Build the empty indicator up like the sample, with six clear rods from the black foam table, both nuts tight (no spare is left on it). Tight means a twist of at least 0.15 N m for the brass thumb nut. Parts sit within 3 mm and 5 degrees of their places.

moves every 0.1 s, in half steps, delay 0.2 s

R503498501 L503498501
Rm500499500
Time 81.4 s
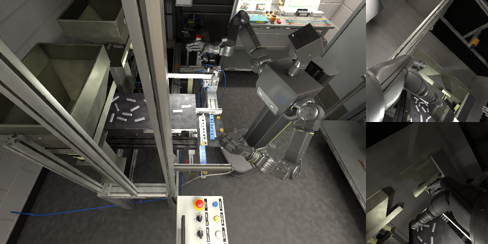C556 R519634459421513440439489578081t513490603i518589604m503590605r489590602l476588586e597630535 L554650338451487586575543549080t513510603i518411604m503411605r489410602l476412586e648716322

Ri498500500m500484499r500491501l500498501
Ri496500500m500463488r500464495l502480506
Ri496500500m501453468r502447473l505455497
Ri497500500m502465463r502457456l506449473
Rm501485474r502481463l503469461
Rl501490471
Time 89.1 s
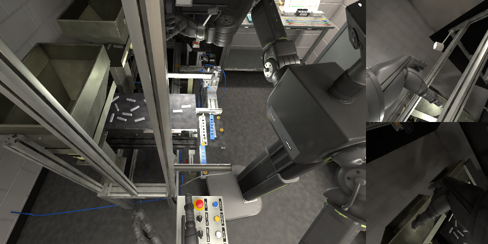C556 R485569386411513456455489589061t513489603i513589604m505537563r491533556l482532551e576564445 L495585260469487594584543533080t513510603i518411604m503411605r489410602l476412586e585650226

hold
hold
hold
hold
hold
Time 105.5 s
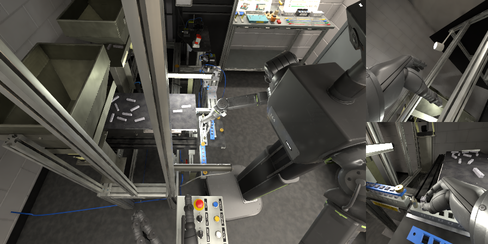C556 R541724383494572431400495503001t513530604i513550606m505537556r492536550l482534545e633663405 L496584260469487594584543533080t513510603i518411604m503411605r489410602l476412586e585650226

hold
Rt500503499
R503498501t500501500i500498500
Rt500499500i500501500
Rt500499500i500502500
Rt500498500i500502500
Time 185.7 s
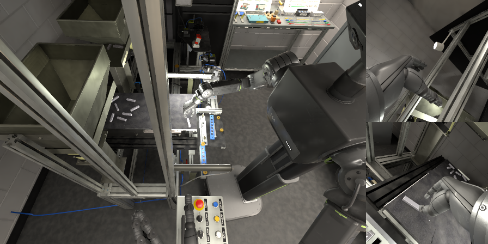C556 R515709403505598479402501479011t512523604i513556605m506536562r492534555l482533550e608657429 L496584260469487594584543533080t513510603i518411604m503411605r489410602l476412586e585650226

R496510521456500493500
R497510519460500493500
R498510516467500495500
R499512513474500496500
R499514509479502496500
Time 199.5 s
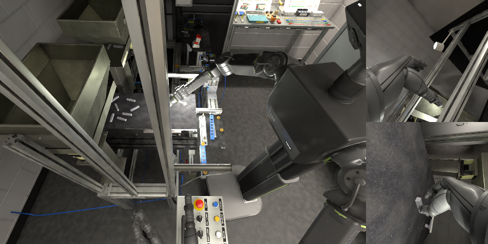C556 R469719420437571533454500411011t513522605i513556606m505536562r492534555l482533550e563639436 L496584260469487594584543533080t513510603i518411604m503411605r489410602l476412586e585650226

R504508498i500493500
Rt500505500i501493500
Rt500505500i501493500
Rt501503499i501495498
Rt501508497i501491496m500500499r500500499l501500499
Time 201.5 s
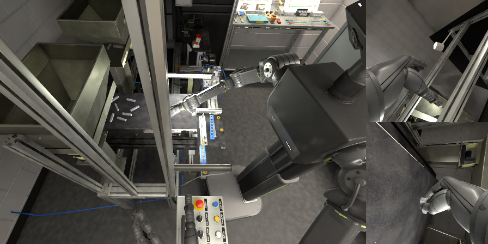C556 R486714410456571555422501437002t513529604i514548606m505538555r492535548l482535544e589659428 L496584260469487594584543533080t513510603i518411604m503411605r489410602l476412586e585650226

R571500457501554502500r500500499
R571500457501552502500
R570502455503552501500
R566504456503550501500
R561506459503546501500
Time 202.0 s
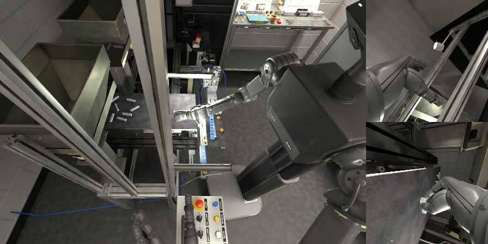C556 R502715402480571568404500471001t513529604i514548605m505538553r492536547l481535543e601670410 L496584260469487594584543533080t513510603i518411604m503411605r489410602l476412586e585650226

R554506464503542501500
R549510468500536500500
R539518474500528500500
R525528483500518500500t501510497i501490497
R514530492t501506498i500494498
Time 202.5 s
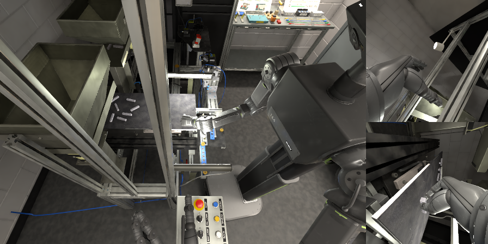C556 R513717395498571571400500497001t513529604i514548605m505538553r492536547l481535543e606674394 L496584260469487594584543533080t513510603i518411604m503411605r489410602l476412586e585650226

R507526497t501505498i500494498m500500501r500500501l501500501
R504516498500502500500m500500502r500500502
Rl501499502
Rm500500502
hold
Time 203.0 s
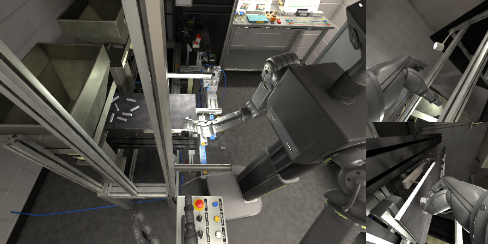C556 R514721395500570571400500500002t513528604i513548606m505537555r492536549l482534544e606675391 L496584260469487594584543533080t513510603i518411604m503411605r489410602l476412586e585650226

R501500502
hold
Rt501505499i501496499
R501498502t500502500i500499500
Rt500499500i500501500
Rt500499500i500501500
Rt500498500i500502500
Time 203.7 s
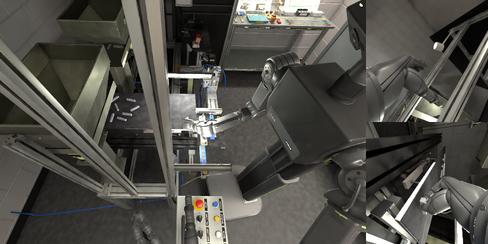C556 R514721395500570571400500500003t513527604i513549606m505537556r492536549l482534545e606675391 L496584260469487594584543533080t513510603i518411604m503411605r489410602l476412586e585650226

Rt500498500i499503500
R503498501t500495500i499506500m500500501r500500501l500500501
Rt500497500m500499503r500498503l500499503
Rm500499504r500499504l500499503
Rm500499503r500499504l500499503
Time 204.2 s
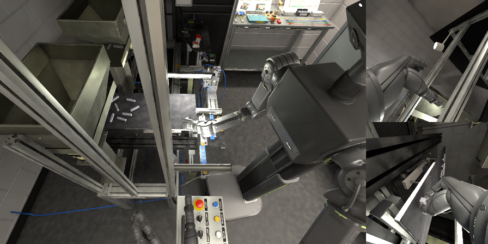C556 R514720395500570571400500500011t512523604i513554606m505537557r492535551l482534546e606675391 L496584260469487594584543533080t513510603i518411604m503411605r489410602l476412586e585650226

Rm500500503r500499502
R502500504r500500502
Rl500500501
Rm500500501
hold
hold
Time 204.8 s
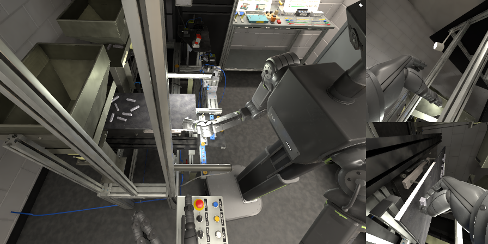C556 R514721395500570571400500500011t512522604i512556606m506537562r492534555l482533549e606675391 L496584260469487594584543533080t513510603i518411604m503411605r489410602l476412586e585650226

R501486502
R501474502498500501500
R501464506492500501500
R502464510483500501500
R503466516470500500500
R502468521461500500500e509492542
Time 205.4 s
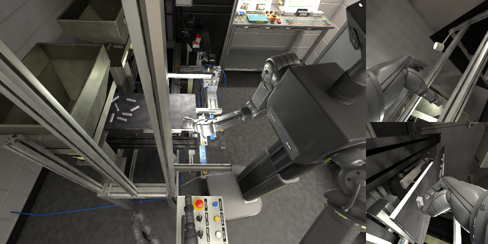C556 R513717395500572569400500500011t512522604i512556606m506536562r492534555l482533550e607675392 L496584260469487594584543533080t513510603i518411604m503411605r489410602l476412586e585650226

R501472523454500500500e508488549
R501474523452500501500e507486551
R501476523452500501500
R501476523451500502500
R501480523451500502500
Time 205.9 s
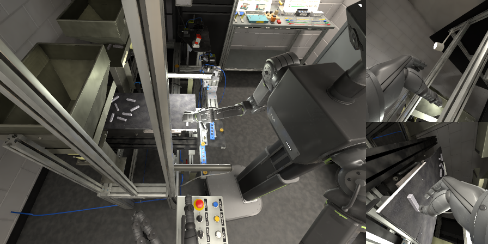C556 R514711399500590544400500500011t513522604i512556606m506536562r492534555l482533550e609672401 L496584260469487594584543533080t513510603i518411604m503411605r489410602l476412586e585650226

R502482525450500500500e504478559
R501486523450500500500e503474562
R502490525452500499500
R502494525451500502500
R502496525451500502500
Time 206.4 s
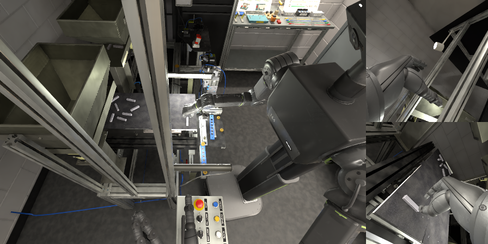C556 R514709402500599512400500500011t513522604i512556606m506536562r492534555l482533550e610668412 L496584260469487594584543533080t513510603i518411604m503411605r489410602l476412586e585650226

R501500523451500502500
R501502523450500500500
R501506523450500500500
R502508525452502501500
R501510523454502500500
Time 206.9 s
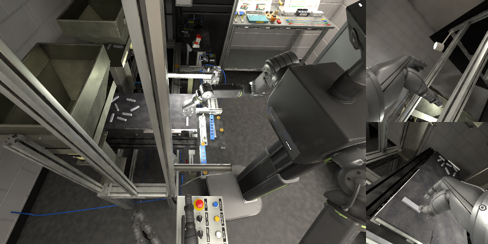C556 R514709405501598479400500499011t513522604i512556606m506536562r492534555l482533550e611663420 L496584260469487594584543533080t513510603i518411604m503411605r489410602l476412586e585650226

R503512523457502501500
R502510519461500501500
R501510517466500502500
R501512513472500501500
R502514510478500501500
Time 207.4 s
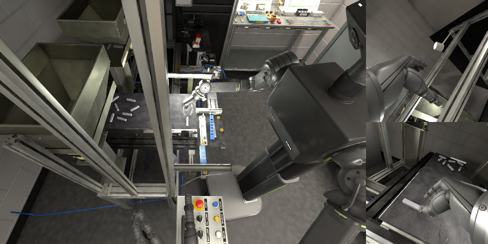C556 R514711409500589454400500500011t513522604i512556606m506536562r492534555l482533550e609661424 L496584260469487594584543533080t513510603i518411604m503411605r489410602l476412586e585650226

R502516506485502500500
R503516503
hold
R502506499500500500500
hold
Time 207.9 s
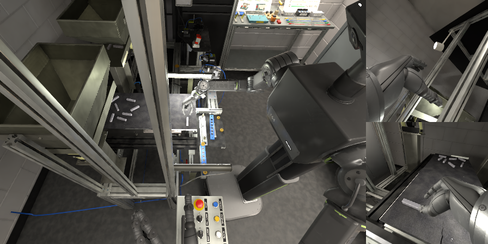C556 R513714410500582443400500500011t513522604i512556606m506536562r492534555l482533550e608662423 L496584260469487594584543533080t513510603i518411604m503411605r489410602l476412586e585650226

hold
hold
R504506494
R506514489500502500500
R506524484
R506528484
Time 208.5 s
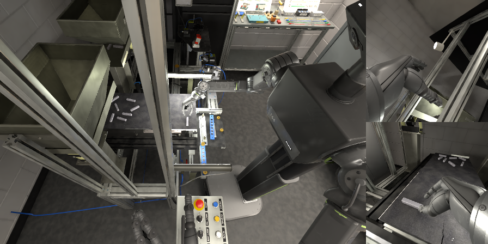C556 R514715409500582443400500500011t513522604i512556606m506536562r492534555l482533550e608663422 L496584260469487594584543533080t513510603i518411604m503411605r489410602l476412586e585650226

R503526488501502502500
R504522494t500503500i501495500
R504514498t500505500i501493500
R502508499i501493500
R502504499t500504500i501493500
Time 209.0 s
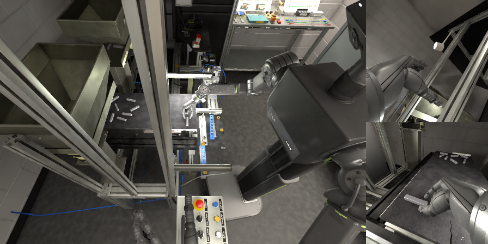C556 R514720407499582443400500502009t513524604i513553606m506536562r492534555l482533550e608664420 L496584260469487594584543533080t513510603i518411604m503411605r489410602l476412586e585650226

Rt500504500i501493499
Rt500501500i500496499
Rt500506498i501493497m500500499
Rt501510496i502489495m500500497r500500497l500500498
Rt500513496i502487495l501500498
